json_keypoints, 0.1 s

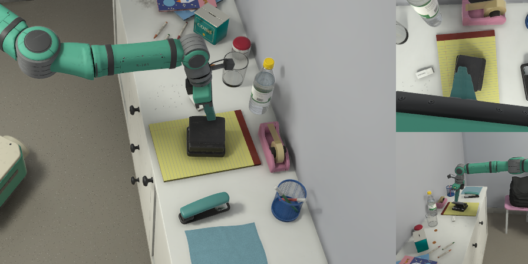R 864 197 105, 23 12 -97, 46 -89 0, 0. Camera 1237 -896 1539, -21 57 -80, 89 44 8
{"arm": {"points": [837.0, 182.3, 220.6, 859.8, 205.5, 104.7, 868.9, 187.7, 104.7]}}

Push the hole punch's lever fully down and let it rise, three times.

{"arm": {"points": [836.6, 182.1, 215.4, 859.6, 205.6, 99.6, 868.8, 187.7, 99.5]}}
